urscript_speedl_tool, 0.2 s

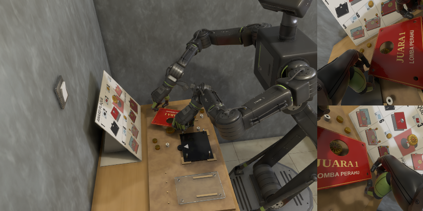R -97 934 1225, -11 99 13, -84 -3 -54, 12, tips 15 30 106, 17 68 110, 6 45 63, -10 43 56, -22 42 51. L 13 938 1057, -1 100 0, 95 1 30, 13, tips 14 -27 107, 17 -65 108, 6 -44 65, -10 -41 58, -22 -41 53. Base. Camera 992, -7 59 80, 99 11 0

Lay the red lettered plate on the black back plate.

speedl(in_tool([0.113, -0.060, -0.021, 0.10, 0.00, 0.61]), a=5) # right
rq_move(255) # right
set_thumb([0.000, 0.000, 0.000]) # right
set_index([0.000, 0.000, 0.000]) # right
set_middle([0.000, 0.000, 0.000]) # right
set_ring([0.000, 0.000, 0.000]) # right
set_little([0.000, 0.000, 0.000]) # right
speedl(in_tool([-0.112, -0.028, 0.000, 0.02, 0.01, 0.66]), a=5) # left
rq_move(255) # left
set_thumb([0.000, 0.000, 0.000]) # left
set_index([0.000, 0.000, 0.000]) # left
set_middle([0.000, 0.000, 0.000]) # left
set_ring([0.000, 0.000, 0.000]) # left
set_little([0.000, 0.000, 0.000]) # left
set_base([0.000, 0.000, 0.00])
